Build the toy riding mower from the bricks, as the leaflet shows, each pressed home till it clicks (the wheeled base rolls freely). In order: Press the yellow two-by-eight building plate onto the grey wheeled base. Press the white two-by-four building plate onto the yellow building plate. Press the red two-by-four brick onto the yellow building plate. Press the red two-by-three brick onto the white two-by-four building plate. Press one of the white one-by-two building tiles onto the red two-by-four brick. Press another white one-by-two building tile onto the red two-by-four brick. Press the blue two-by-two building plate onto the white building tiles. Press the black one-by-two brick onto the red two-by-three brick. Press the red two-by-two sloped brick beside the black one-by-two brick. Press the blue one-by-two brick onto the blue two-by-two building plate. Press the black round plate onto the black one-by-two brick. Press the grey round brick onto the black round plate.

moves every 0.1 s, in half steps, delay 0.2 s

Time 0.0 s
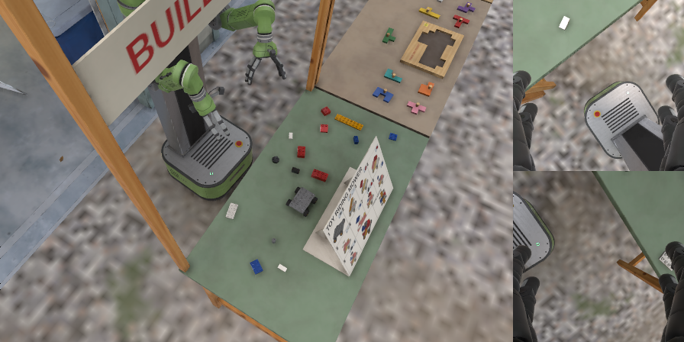C561 R464793462533594489538476411126t518426647i518574647m482574647r482426647e403783514 L512792519503590457406488469126t518574647i518426647m482426647r482574647e461774592

hold
R497500492500504500500 L505504497
R495502479500508500500 L513512488
R489504461500514500500 L531520478503498500500
R480506445500522500500 L547526469504494499500
R469506429500530500500 L565528463505490497500
R456508418498534501500 L582528461507484493500
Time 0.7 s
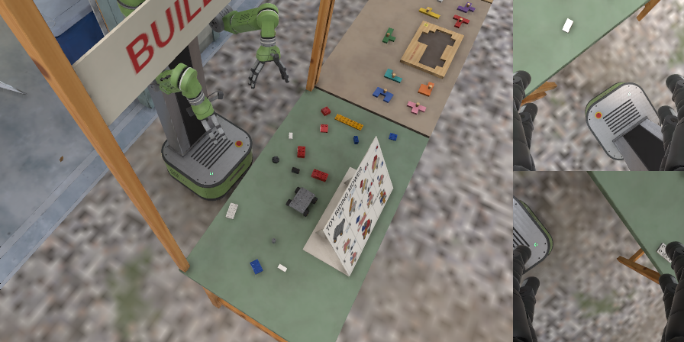C561 R462794456532594486531476408126t518426647i518574647m482574647r482426647e405783513 L516795516503591458406488468126t518574647i518426647m482426647r482574647e464775589

R442506416498538501500 L595524461506480488500
R433504420498540501500 L599518466506476484500
R424502429498538501500 L601510472504474482500
R416500437498538501500 L600502475503472480500
R408500448498538501500 L604494480503472476500
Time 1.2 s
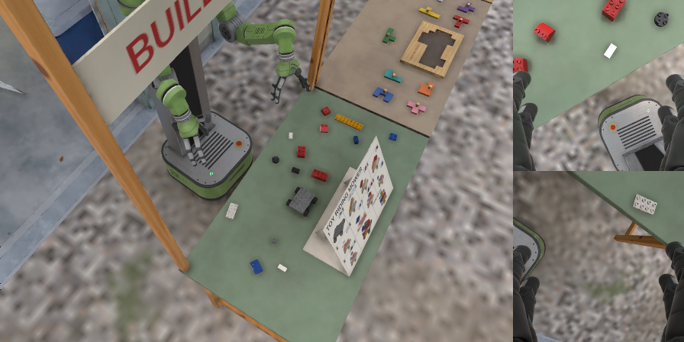C561 R448796435526594477500476403126t518426647i518574647m482574647r482426647e412785507 L540802506517592465412498452126t518574647i518426647m482426647r482574647e478777576

R404500458498538501500 L603486483501472474500
R399500469500540503500 L603478485500470473500
R398498477500540503500 L601472487499470471500
R396498489500538503500 L599466488497472468500
R394500500500538503500 L596458490496474466500
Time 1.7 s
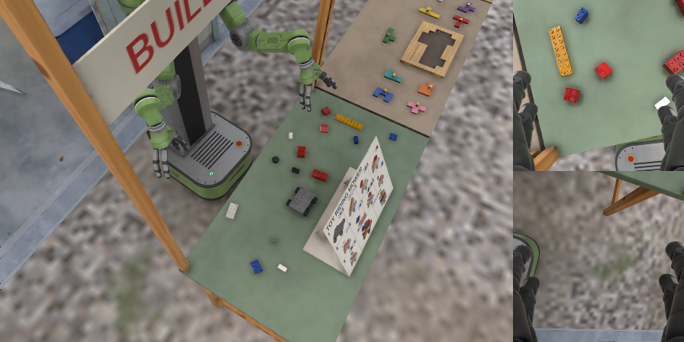C561 R423796422516594470466477409126t518426647i518574647m482574647r482426647e414785502 L569799501543587475429516431126t518574647i518426647m482426647r482574647e490777565

R395498511498538501500 L592450491494474467500
R398498522498538501500 L589444490491476467500
R408498529500536503500 L586438490490478465500
R424500532500532503500 L581432489489480464500
R445500527500524503500 L575428488489482464500
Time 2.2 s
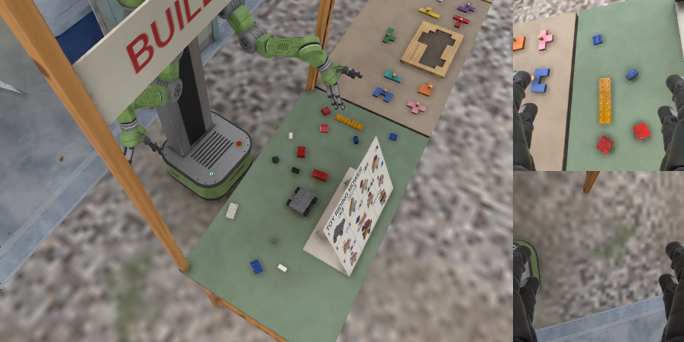C561 R395796424505594465437476426126t518426647i518574647m482574647r482426647e414786501 L595786497570570485453529416126t518574647i518426647m482426647r482574647e499774556

R464498521501516502500 L571424486488484462500
R480498514501508502500 L564418483485488462500
L559414480485490462500
L553410477485494462500
L545408473485498462500
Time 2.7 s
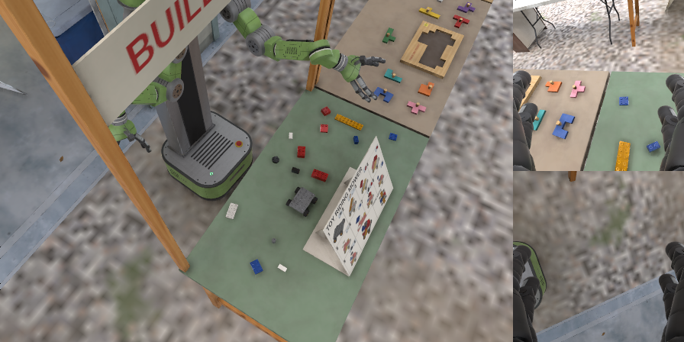C561 R384796429499594465426476437126t518426647i518574647m482574647r482426647e415786502 L615766493590543490476530408126t518574647i518426647m482426647r482574647e507770549

L539406469483502463500
L533404467482504461500
L525404463483508463500
L517404456484512464500
L511406450483516466500
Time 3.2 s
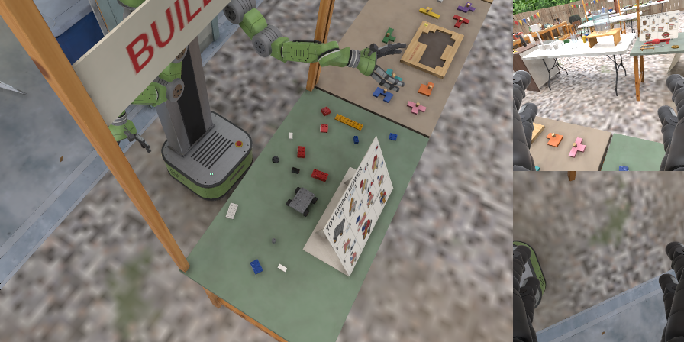C561 R384796429499594465426476437126t518426647i518574647m482574647r482426647e415786502 L627741485599509487485523404126t518574647i518426647m482426647r482574647e513765543

L506408447484520467500
L498412442488524469500
L489416437489528471500
L481422432490532473500
L475428427493536476500
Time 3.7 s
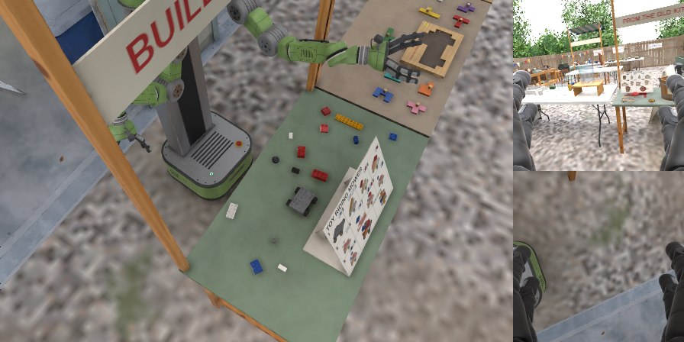C561 R384796429499594465427475437126t518426647i518574647m482574647r482426647e415786502 L629716469594479472475516404126t518574647i518426647m482426647r482574647e519759537

L468438422495540479500
L463448418500542483500
L464462422503542488500
L463472435504538492500
L465482444507534495500
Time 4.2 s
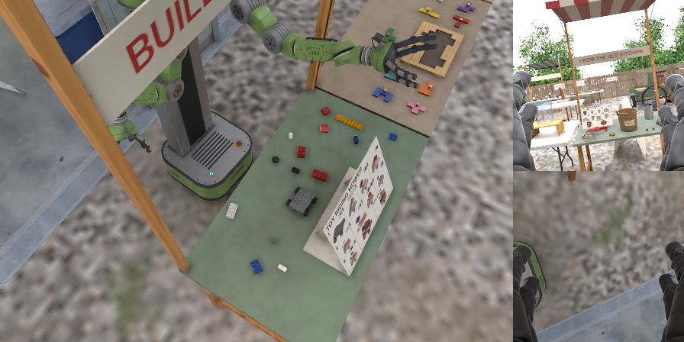C561 R384796429499594465427475437126t518426647i518574647m482574647r482426647e415786502 L622699447574461445448519417126t518574647i518426647m482426647r482574647e523751533

L461492442509534499500
Re500502500 L455502434515540504500e503398498
Re500504500 L449514428522544506500e508402494
L445528431529546513500e513424491
L443546438536544519500e515450490
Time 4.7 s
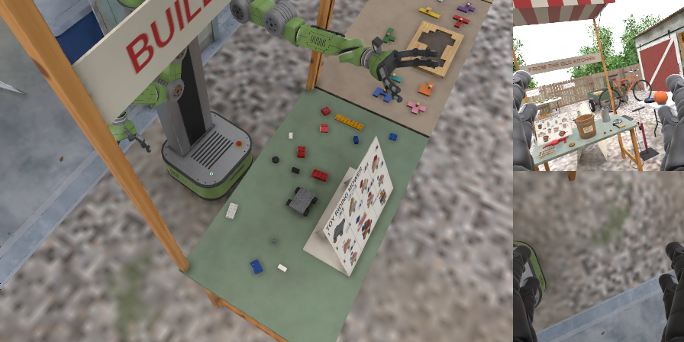C561 R384796429499594465427475437126t518426647i518574647m482574647r482426647e415786502 L611697429552467421424526440126t518574647i518426647m482426647r482574647e523730532

Re500502500 L449560453540538525500e513464488
L457572467545530529500e513468488
L464578484548524529500e515468490
L470578499549518531500e515468490
Re500502500 L476580515551510530500e513470491
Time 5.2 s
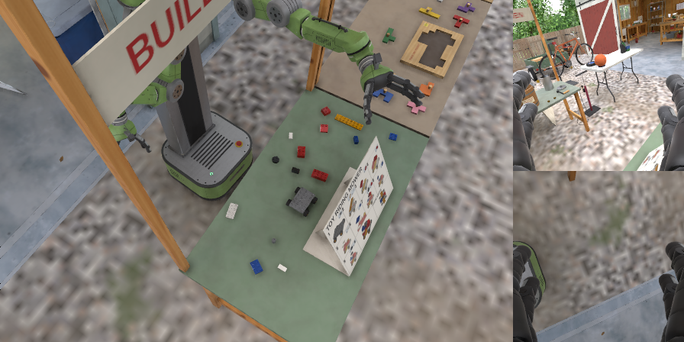C561 R384796429499594465427475437126t518426647i518574647m482574647r482426647e414786502 L598713415525504403405522477126t518574647i518426647m482426647r482574647e526717529

L483574527550504528500e510474490
L489562533545498525500e509484491
L493546532536496519500e509490491
L495534528527496513500e507496493
L496522522519496509500e505498494
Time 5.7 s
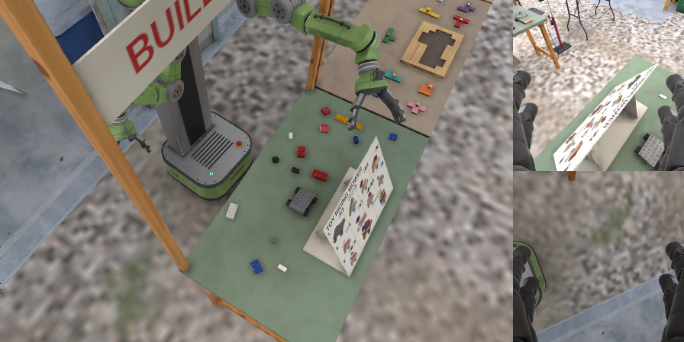C561 R384796429499594465426475437126t518426647i518574647m482574647r482426647e414786502 L593734419514548414401504487126t518574647i518426647m482426647r482574647e529712527

L497510512511498505500e504496495
Le502496496
hold
L498496504
hold
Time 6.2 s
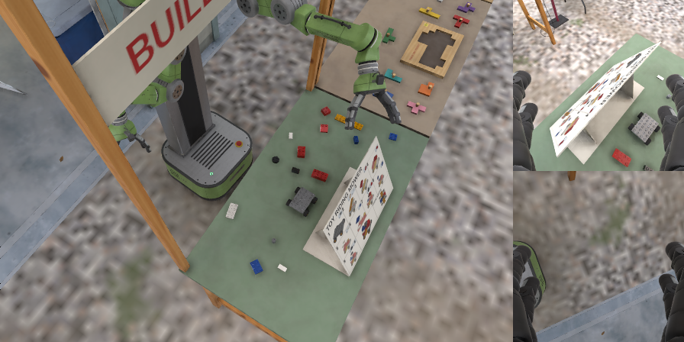C561 R384796429499594465426476437126t518426647i518574647m482574647r482426647e414786502 L592738423512559420401500485126t518574647i518426647m482426647r482574647e530712526

hold
hold
R498498504 L498496504
L496496505
hold
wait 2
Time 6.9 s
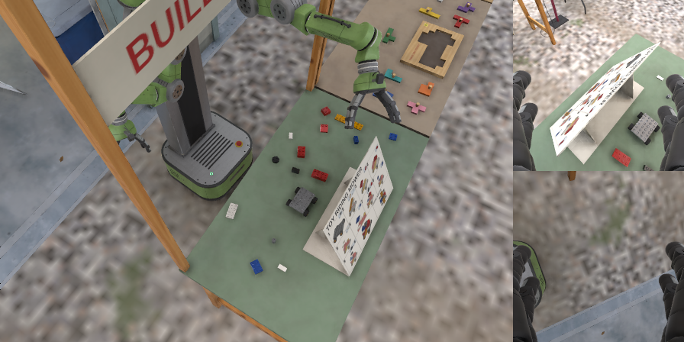C561 R384796429499594465427476437126t518426647i518574647m482574647r482426647e414786502 L592738423512559420401500485126t518574647i518426647m482426647r482574647e529712527

B501499500
B505494500
B512487500
B520478500
B528470500
B534463500
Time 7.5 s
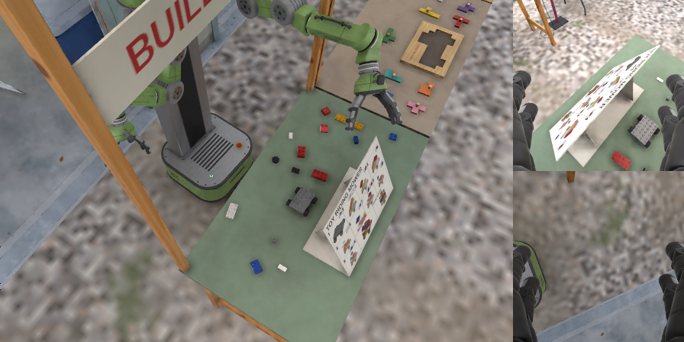C561 R384795425499594465426475437126t518426647i518574647m482574647r482426647e415786499 L593737420512558420401500485126t518574647i518426647m482426647r482574647e530712523

B539458500
B542454500
B544451500
B545451500
B545451500
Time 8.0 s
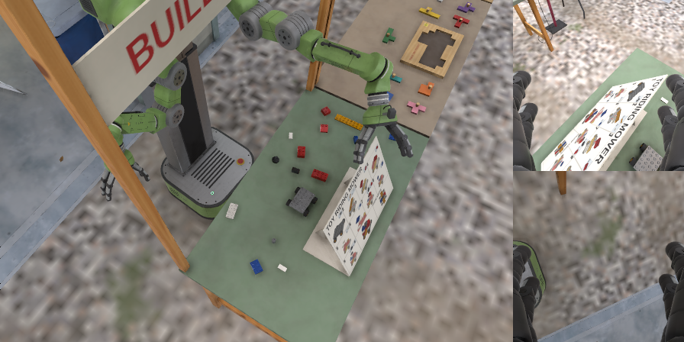C561 R387796395499594465427475437126t518426647i518574647m482574647r482426647e417786471 L596738389512559420401500485126t518574647i518426647m482426647r482574647e533712496

B542454500
L499498506 B539457500
B534463500
B528469500
B521477500
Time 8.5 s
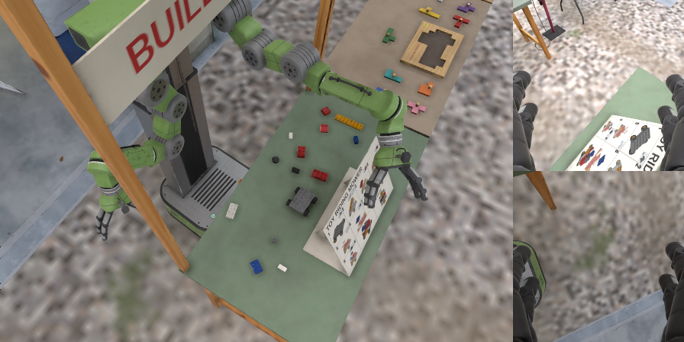C561 R390797361499594466427476437126t518426647i518574647m482574647r482426647e421786437 L599738355512559420401500485126t518574647i518426647m482426647r482574647e535712462

B514485500
B506493500
hold
hold
hold
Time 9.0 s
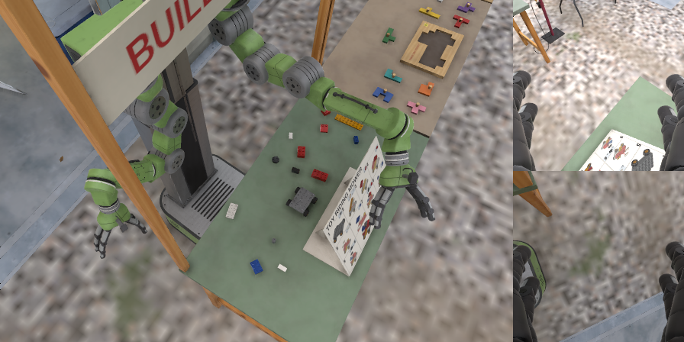C561 R391796349499594465427476437126t518426647i518574647m482574647r482426647e422786423 L600738343512559420401500485126t518574647i518426647m482426647r482574647e537712448

R499500498
hold
hold
hold
hold
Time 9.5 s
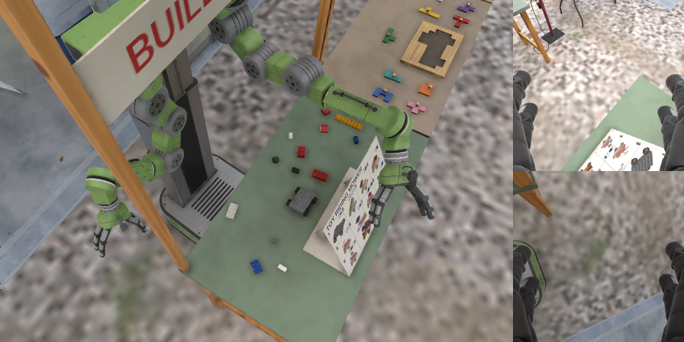C561 R391796349499594465427476437126t518426647i518574647m482574647r482426647e422786423 L600738344512559420401500485126t518574647i518426647m482426647r482574647e537712447

hold
L498500518t500498500i500502500m500502500r500498500e500518507
L501502532t500492500i500508500m500508500r500492500e499540516
L501508553500496500500t500488500i500512500m500512500r500488500e497560527
L502514572503492500500t500489500i500511500m500511500r500489500e490564537
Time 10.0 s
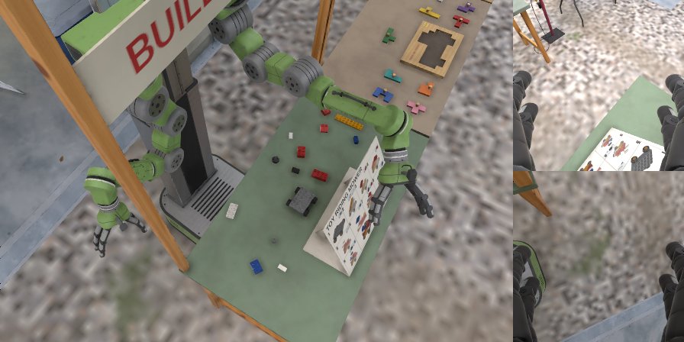C561 R391796350499594465427476437126t518426647i518574647m482574647r482426647e422786423 L599738346512559420401500485126t518573647i518427647m482427647r482572647e537713448

Re499498498 L502522589506490501500t500492500i500511500m500511500r500489500e484562546
L503526601506488501500t500494500i500511500m500511500r500489500
L504530608507484503500t500495500i500511500m500511500r500489500
L505532607507484503500t500495500i500511500m500511500r500489500
L506534604507484503500t500493500i500511500m500511500r500489500
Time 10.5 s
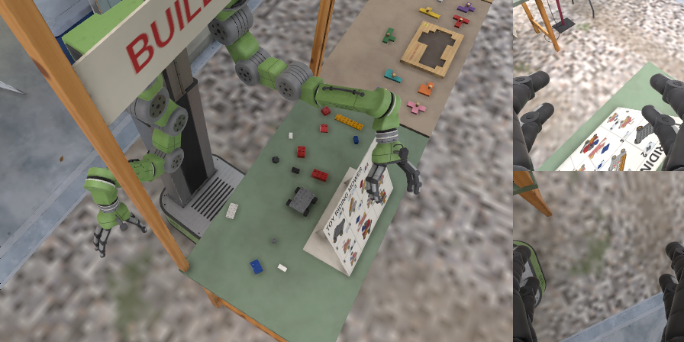C561 R391796350499594465427476437126t518426647i518574647m482574647r482426647e422786422 L601744367519561423403501476095t518557647i518446647m482446647r482554647e532730459

L506538604508484504500t500492500i500511500m500511500r500489500
L504538605508484504500t500491500i500511500m500511500r500489500
L504536605507482503500t500491500i500512500m500512500r500488500
L506536604507482503500t500491500i500512500m500512500r500488500
L505538603508482504500t500492500i500511500m500511500r500489500
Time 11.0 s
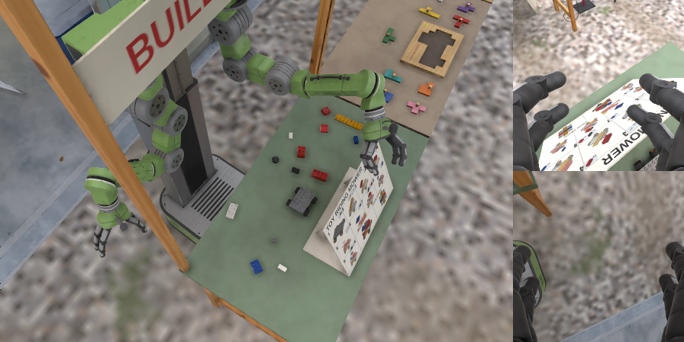C561 R391796350499594465427476437126t518426647i518574647m482574647r482426647e422787423 L602753395529566431408500461068t518546647i518462647m482462647r482538647e524742474

L505540603506482505500t500489500i500506500m500506500r500494500
L505540603506482505500t500488500i500504500m500504500r500496500
L506540601508482504500t500498499i500503499m500503499r500497499
L506542601508482504500t500493498i500513496m500513496r500487496
L505544603506482505500t500497500i500501500m500501500r500499500
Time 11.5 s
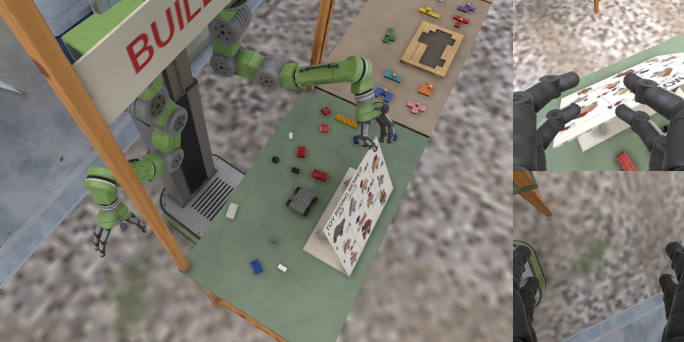C561 R391796350499594465427475437126t518426647i518574647m482574647r482426647e422787423 L604763422538570440415500447040t518530647i518474647m482474647r482526647e515749486

L505544603506482505500
L506542601506482505500t500499500i500499501m500499501r500501501
L505544600506482505500t500498500i500497500m500497500r500503500
Re500498500 L504546598506482505500i500498500m500498500r500502500e482522523
L504546598506482505500
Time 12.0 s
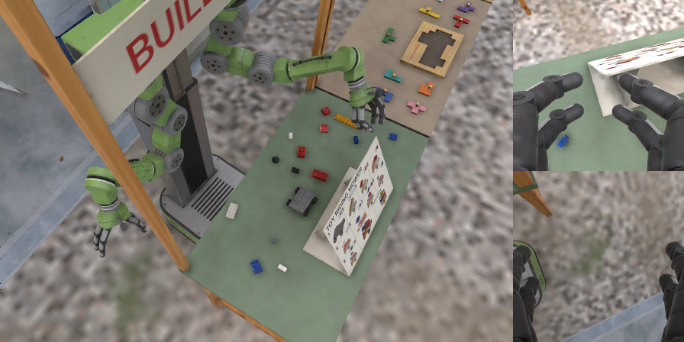C561 R391796350499594465427475437126t518426647i518574647m482574647r482426647e422787422 L606775450544575451425500433033t518526646i518477646m482477646r482523646e508754495

L504548598506482505500
L504550598506482505500
L504550595505482504500
L506552594503482505500
L505558593505482507500
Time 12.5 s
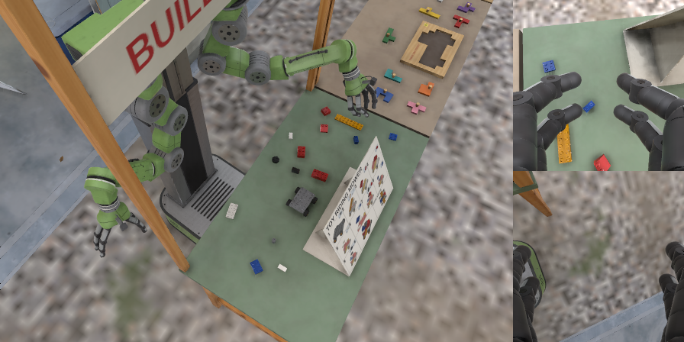C561 R391796350499594465427475437126t518426647i518574647m482574647r482426647e422786423 L607788476547579462437500422034t518525646i518475646m482475646r482525646e504759500

L503560586506484505500
L501558570504486502500
L501552553502490503500
L501540532
L500526514502498499500
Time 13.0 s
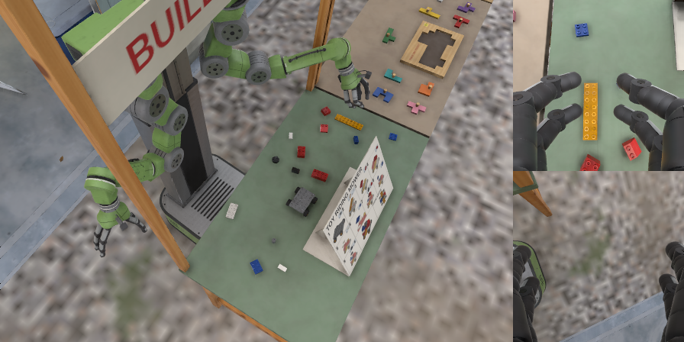C561 R391796350499594465427475437126t518426647i518574647m482574647r482426647e422786423 L608804498548582470448499414034t518525646i518475646m482475646r482525646e503763504

L498516504
hold
hold
hold
hold
